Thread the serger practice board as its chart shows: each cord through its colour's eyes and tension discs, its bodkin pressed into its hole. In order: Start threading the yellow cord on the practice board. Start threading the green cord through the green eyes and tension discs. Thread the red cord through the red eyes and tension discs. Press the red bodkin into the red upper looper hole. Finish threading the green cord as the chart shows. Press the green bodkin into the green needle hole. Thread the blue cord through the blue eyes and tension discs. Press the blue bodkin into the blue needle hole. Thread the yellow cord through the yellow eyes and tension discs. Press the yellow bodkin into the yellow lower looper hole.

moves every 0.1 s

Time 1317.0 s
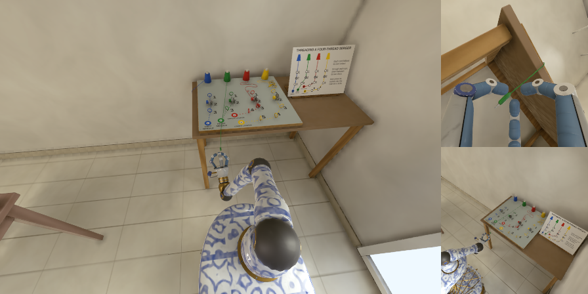C551 R496698392481453586590456496024t500480633i517510633m483510632e543654338 E494551

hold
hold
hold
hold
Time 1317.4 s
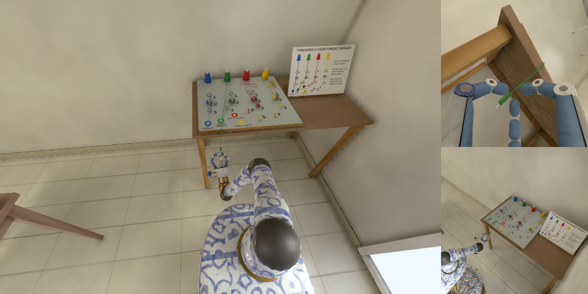C551 R496698392481453586590456496024t500480633i517510633m483510632e543654338 E494551

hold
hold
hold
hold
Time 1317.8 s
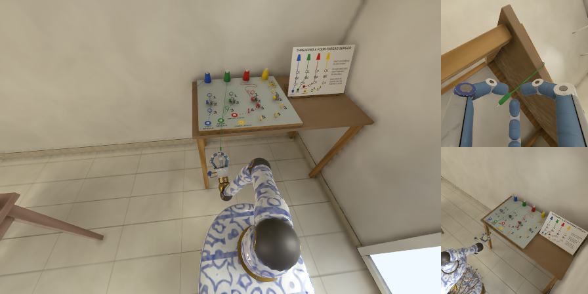C551 R496698392481453586590456496024t500480633i517510633m483510632e543654338 E494551

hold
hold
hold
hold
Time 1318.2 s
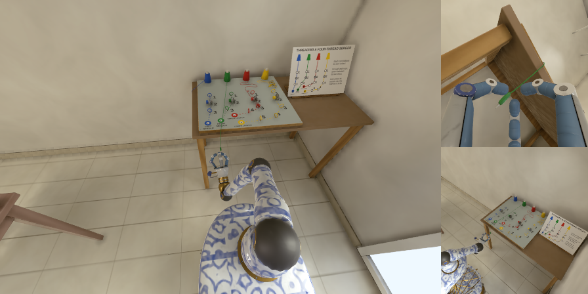C551 R496698392481453586590456496024t500480633i517510633m483510632e543654338 E494551

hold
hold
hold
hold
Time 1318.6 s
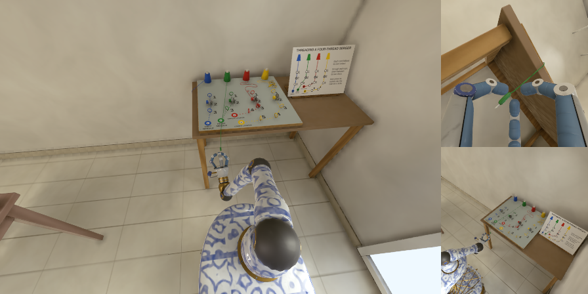C551 R496698392481453586590456496024t500480633i517510633m483510632e543654338 E494551

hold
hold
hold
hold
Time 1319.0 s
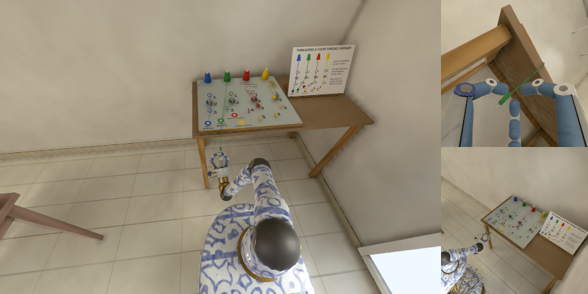C551 R496698392481453586590456496024t500480633i517510633m483510632e543654338 E494551

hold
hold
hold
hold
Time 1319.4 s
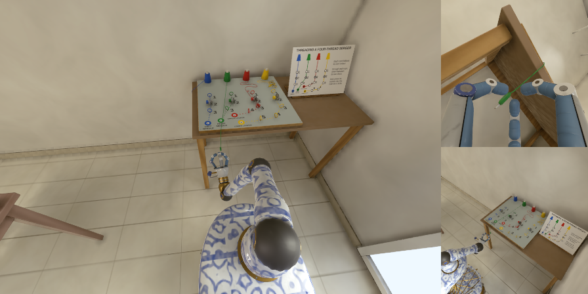C551 R496698392481453586590456496024t500480633i517510633m483510632e543654338 E494551

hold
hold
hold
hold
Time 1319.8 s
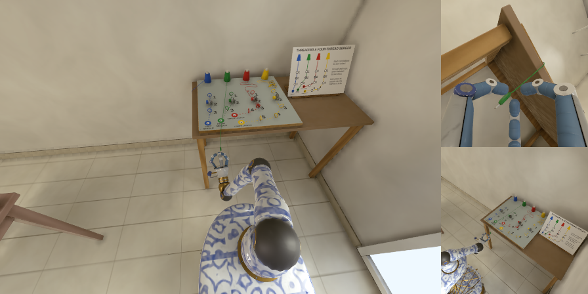C551 R496698392481453586590456496024t500480633i517510633m483510632e543654338 E494551

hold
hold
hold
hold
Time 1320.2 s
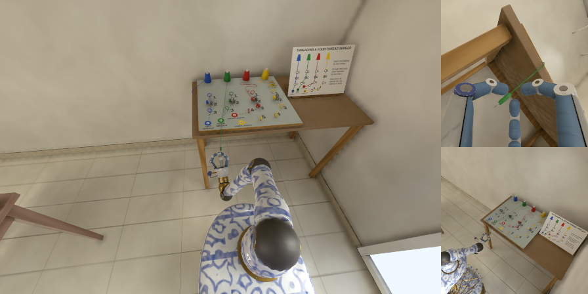C551 R496698392481453586590456496024t500480633i517510633m483510632e543654338 E494551

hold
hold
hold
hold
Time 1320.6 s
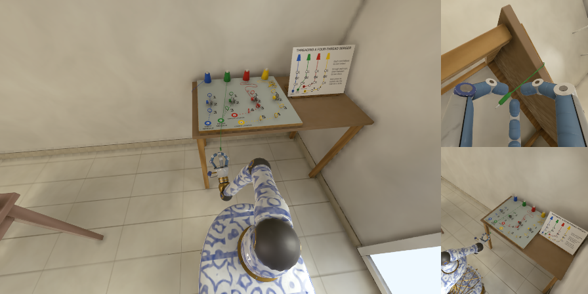C551 R496698392481453586590456496024t500480633i517510633m483510632e543654338 E494551

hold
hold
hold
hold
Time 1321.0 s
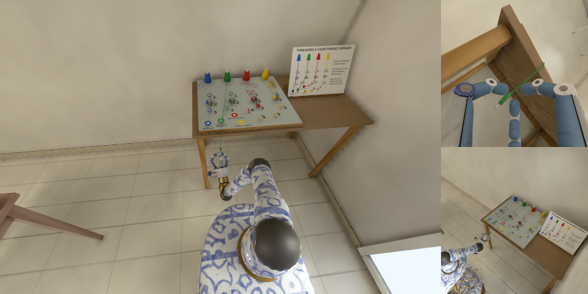C551 R496698392481453586590456496024t500480633i517510633m483510632e543654338 E494551

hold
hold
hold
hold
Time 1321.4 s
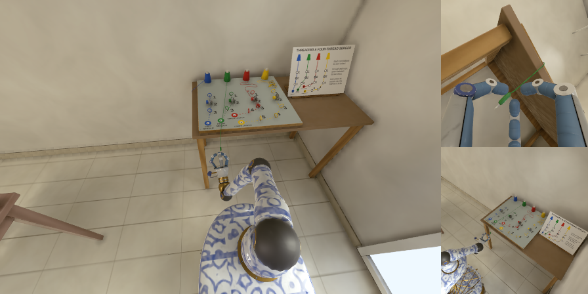C551 R496698392481453586590456496024t500480633i517510633m483510632e543654338 E494551

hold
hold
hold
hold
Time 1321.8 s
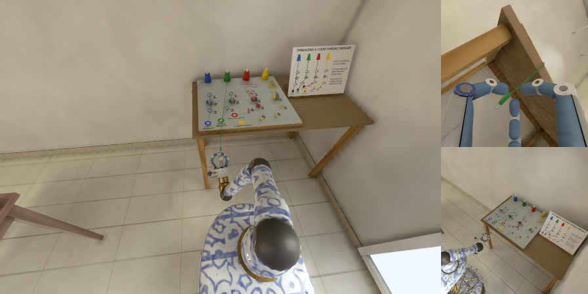C551 R496698392481453586590456496024t500480633i517510633m483510632e543654338 E494551

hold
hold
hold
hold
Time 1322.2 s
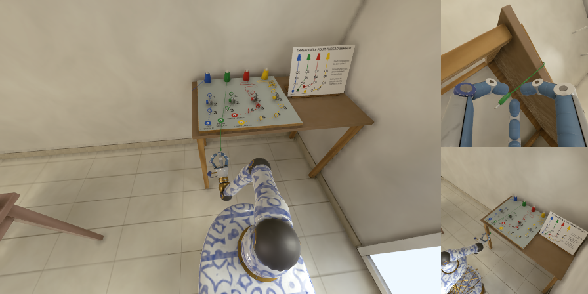C551 R496698392481453586590456496024t500480633i517510633m483510632e543654338 E494551

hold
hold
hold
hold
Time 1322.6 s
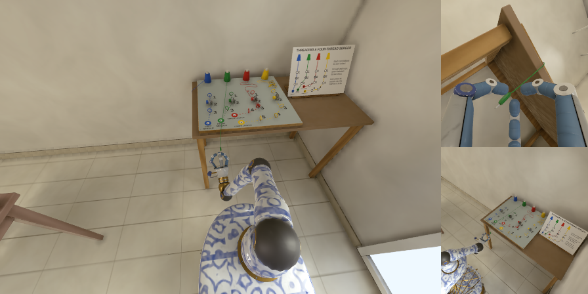C551 R496698392481453586590456496024t500480633i517510633m483510632e543654338 E494551

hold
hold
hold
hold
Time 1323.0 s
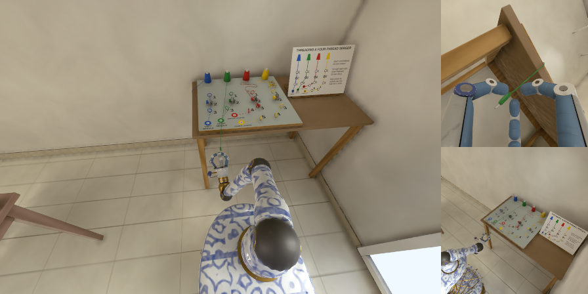C551 R496698392481453586590456496024t500480633i517510633m483510632e543654338 E494551

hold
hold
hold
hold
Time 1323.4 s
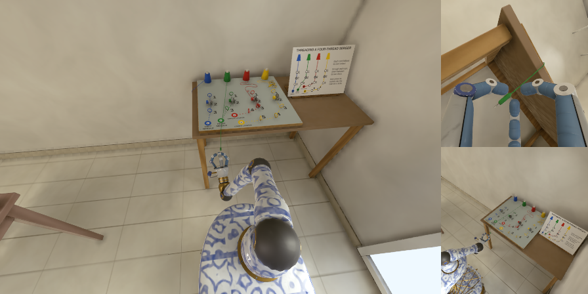C551 R496698392481453586590456496024t500480633i517510633m483510632e543654338 E494551

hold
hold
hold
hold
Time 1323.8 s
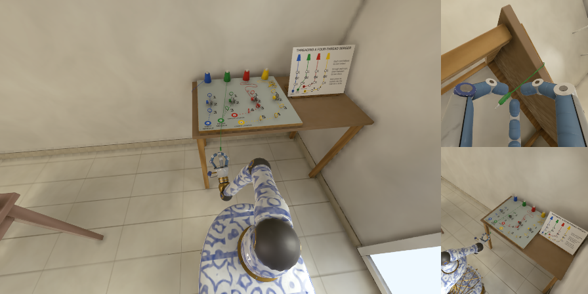C551 R496698392481453586590456496024t500480633i517510633m483510632e543654338 E494551

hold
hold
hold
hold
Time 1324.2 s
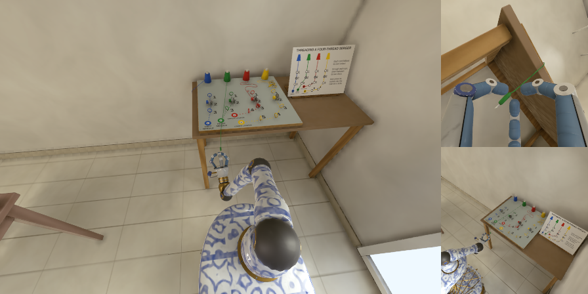C551 R496698392481453586590456496024t500480633i517510633m483510632e543654338 E494551

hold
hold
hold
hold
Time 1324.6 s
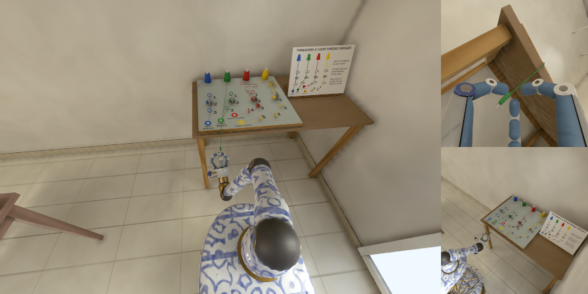C551 R496698392481453586590456496024t500480633i517510633m483510632e543654338 E494551

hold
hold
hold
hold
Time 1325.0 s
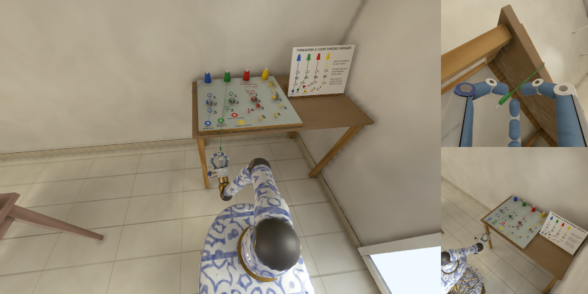C551 R496698392481453586590456496024t500480633i517510633m483510632e543654338 E494551

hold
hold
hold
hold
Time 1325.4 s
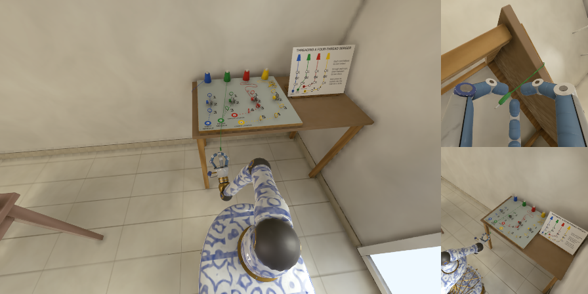C551 R496698392481453586590456496024t500480633i517510633m483510632e543654338 E494551

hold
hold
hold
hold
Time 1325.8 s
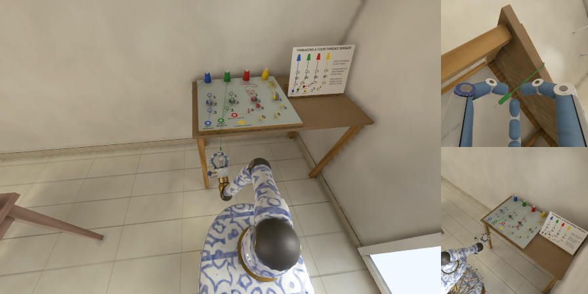C551 R496698392481453586590456496024t500480633i517510633m483510632e543654338 E494551

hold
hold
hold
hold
